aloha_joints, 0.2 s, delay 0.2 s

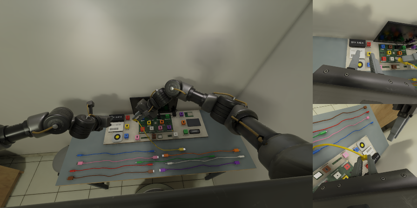R joints 55 11 -68 75 -60 -5 -25, 510 76 211, -8 69 -72, 35 69 63, 16. L joints 54 49 -82 121 -40 -58 116, 519 228 228, 65 -15 -75, -19 -98 3, 29. Torso joints 917. Base. Head -5 52. Camera 124 -3 826, 61 -5 -79, -9 -100 0
[0.948, 0.859, -1.437, 2.112, -0.696, -1.015, 2.020, 0.26, 0.967, 0.197, -1.189, 1.315, -1.054, -0.080, -0.437, 0.14, 0.917, 0.000, 0.000, 0.000, -0.086, 0.906]

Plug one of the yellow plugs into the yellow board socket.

[0.998, 0.911, -1.437, 2.116, -0.881, -0.920, 2.155, 0.26, 0.955, 0.173, -1.097, 0.966, -1.131, -0.028, -0.042, 0.00, 0.917, 0.000, 0.000, 0.000, -0.086, 0.906]
